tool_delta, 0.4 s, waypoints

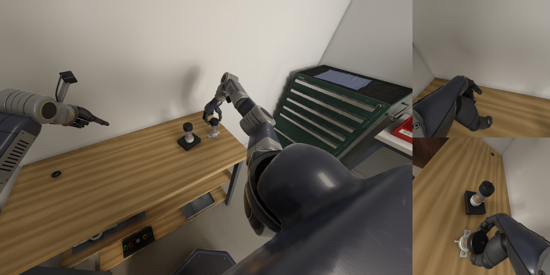R 45 496 652, 19 98 2, -97 19 -12, 49, tips 16 12 124, 23 75 126, 7 75 125, -10 40 66, -21 39 60. L -419 330 435, 31 82 48, 86 -3 -51, 37, tips 15 -11 125, 15 -82 125, 7 -43 74, -10 -40 66, -21 -39 59. Base. Head -41 44. Camera 605, 0 70 72, 100 0 0

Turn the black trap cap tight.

R499499501500500500480t502536491i499483496m499484495r500500495l501501496 L500501499500500500501t500500500i500500500m500500500r500499499l500500500 B500500500
